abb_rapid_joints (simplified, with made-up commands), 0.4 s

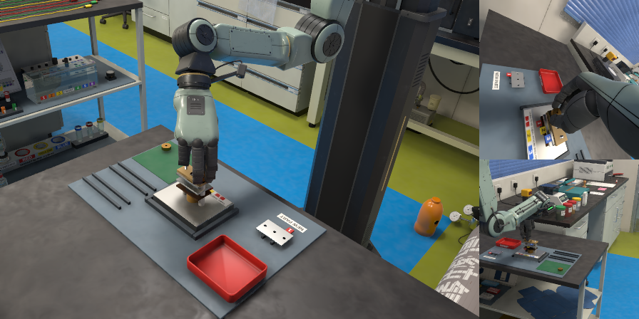R joints 10 9 94 32 -84 -59, 579 35 114, 0 0 -100, 63 78 1, 13, tips 21 38 149, 31 70 150, 8 71 150, -13 52 67. Torso joints 762. Base. Camera 1066 584 641, -61 -57 -56, -71 70 8
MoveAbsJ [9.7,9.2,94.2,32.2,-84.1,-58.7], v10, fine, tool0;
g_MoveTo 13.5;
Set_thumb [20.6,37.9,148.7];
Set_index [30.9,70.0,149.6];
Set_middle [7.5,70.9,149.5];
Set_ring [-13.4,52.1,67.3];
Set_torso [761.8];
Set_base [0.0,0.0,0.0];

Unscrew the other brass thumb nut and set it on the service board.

MoveAbsJ [9.5,9.6,93.9,32.0,-84.4,-58.3], v10, fine, tool0;
g_MoveTo 17.0;
Set_thumb [20.6,36.9,148.7];
Set_index [31.2,72.0,149.7];
Set_middle [7.6,73.0,149.6];
Set_ring [-13.4,52.2,67.3];
Set_base [0.1,0.0,0.0];
